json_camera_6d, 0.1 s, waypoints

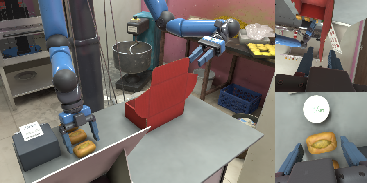R -188 177 762, 19 95 27, -79 31 -54, 88. L 231 -123 872, -72 64 -27, 61 40 -68, 36. Base. Camera 604, 0 -87 -50
{"right": {"position": [-0.188, 0.177, 0.762], "rotation": [0.588, 0.107, -0.802, -0.786, 0.308, -0.536], "gripper": 0.088}, "left": {"position": [0.231, -0.123, 0.872], "rotation": [0.334, 0.652, 0.680, 0.611, 0.399, -0.683], "gripper": 0.036}, "base": [0.000, 0.000, 0.000]}

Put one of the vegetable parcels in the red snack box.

{"right": {"position": [-0.186, 0.188, 0.766], "rotation": [0.584, 0.098, -0.806, -0.788, 0.306, -0.534], "gripper": 0.065}, "left": {"position": [0.231, -0.122, 0.872], "rotation": [0.334, 0.652, 0.680, 0.611, 0.399, -0.683], "gripper": 0.036}, "base": [0.000, 0.000, 0.000]}
